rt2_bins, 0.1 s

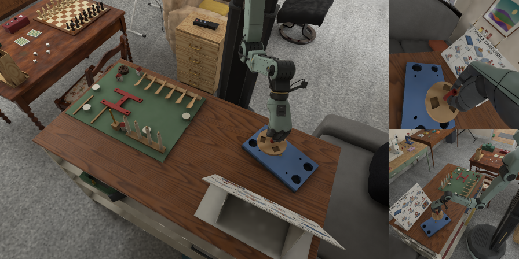R 596 297 1029, -1 -1 -100, 92 39 -1, 4, tips 19 40 148, 21 71 150, 8 54 76, -13 51 68. Base. Camera 1226 194 1851, -53 -20 -82, -38 92 2

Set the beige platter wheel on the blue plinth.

0 128 139 125 128 128 128 255 128 128 128 128 128 128 128 128 128 128 128 128 128 128 128
